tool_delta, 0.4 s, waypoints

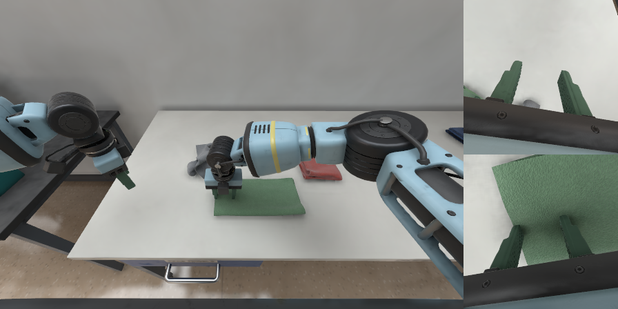R -25 501 289, 0 100 -1, 100 0 0, 50. L -303 375 271, 1 100 1, -64 0 77, 50. Base. Head 0 46. Camera 1319, 0 72 70, 100 0 0

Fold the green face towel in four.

R499504504500500500491 L500501500 B500500500 E500500
